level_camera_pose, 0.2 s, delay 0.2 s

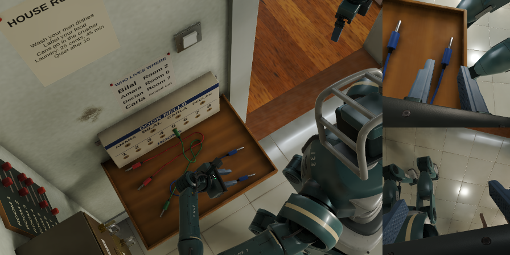R 380 1100 795, 0 100 0, 57 0 82, 110. L 35 1459 436, 65 71 29, 41 -1 -91, 32. Base. Camera 1536, -6 92 39, 100 7 0
R595775449500600500557500582110 L509865359565571529541499409032 B500500500

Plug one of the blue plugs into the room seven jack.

L509866358567571524535499406032
